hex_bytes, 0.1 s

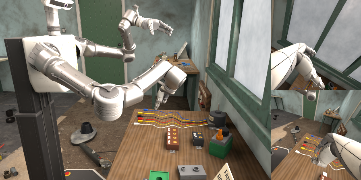R 100 404 981, -37 93 6, 16 0 99, 7, tips 16 34 134, 16 68 135, 7 47 81, -11 44 71. L 148 33 1185, 39 49 -78, -90 3 -44, 104, tips 9 10 133, 25 -112 135, 7 -113 135, -11 -113 131. Base. Camera 547, -1 30 95, 100 2 0

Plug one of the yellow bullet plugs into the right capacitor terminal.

8168AB8988178AE7D7ECC800800800800800800800800800800800800800800800800800800000800800800800800800800800800800800800800800800
